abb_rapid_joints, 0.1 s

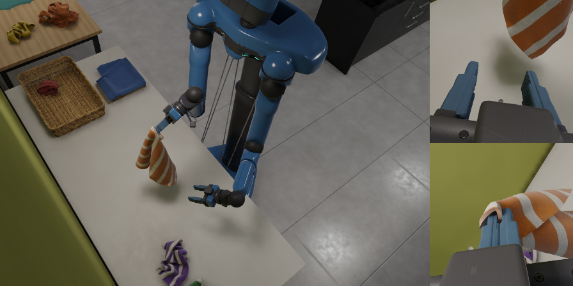R joints -40 25 133 -43 -102 70, 537 -28 1286, 87 -14 -47, -47 -53 -71, 4. L joints 25 9 93 65 -96 -83, 531 203 1003, 36 -82 -44, -92 -38 -5, 55. Torso joints 762. Base. Camera 1088 695 2554, -45 -33 -83, -68 73 8
T_ROB_R: MoveAbsJ [-39.9,24.7,132.7,-43.3,-102.0,70.4], vmax, fine, tool0;
T_ROB_R: g_MoveTo 3.8;
T_ROB_L: MoveAbsJ [24.8,8.5,93.2,64.7,-96.2,-82.9], vmax, fine, tool0;
T_ROB_L: g_MoveTo 55.1;
Set_torso [761.6];
Set_base [0.0,0.0,0.0];

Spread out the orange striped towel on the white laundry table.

T_ROB_R: MoveAbsJ [-39.9,24.6,132.7,-43.1,-101.9,82.4], vmax, fine, tool0;
T_ROB_R: g_MoveTo 5.6;
T_ROB_L: MoveAbsJ [25.2,7.5,90.8,70.2,-95.3,-84.8], vmax, fine, tool0;
Set_base [0.0,-0.1,0.0];
